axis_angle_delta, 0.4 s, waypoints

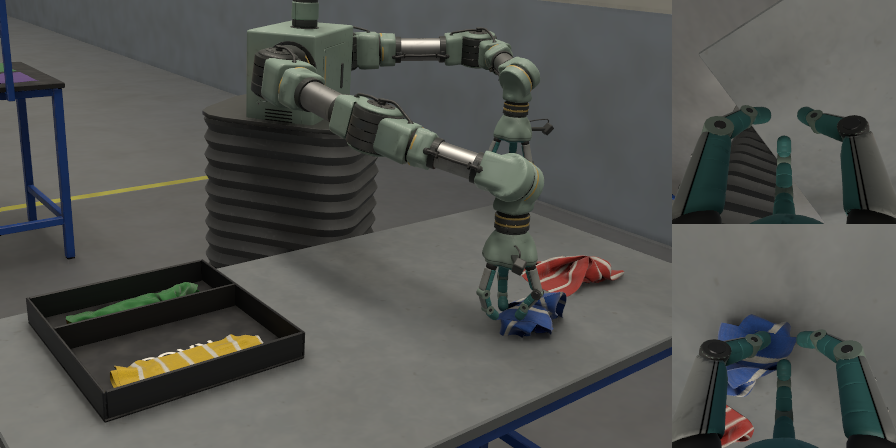R 619 -501 44, 5 -2 -100, -97 23 -5, 34, tips 0 -25 147, 21 13 147, -22 13 147. L 533 99 123, 0 0 -100, 87 -49 0, 35, tips 0 26 147, 22 -13 147, -22 -13 147. Base. Camera 731 -1810 655, -30 89 -34, 94 33 4

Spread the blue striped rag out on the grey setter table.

right position: 0.2 -0.1 -1.8; rotation: -0.48 -0.85 -0.22 0.1; gripper: 3.5; thumb: 0.0 0.0 0.1; index: 0.0 0.0 0.0; middle: 0.0 0.0 0.0
left position: 0.0 0.0 0.0; rotation: -0.45 0.01 0.89 0.3; gripper: 3.6; index: 0.1 0.0 0.0; middle: 0.0 0.0 0.0
base: 0.0 0.0 0.0
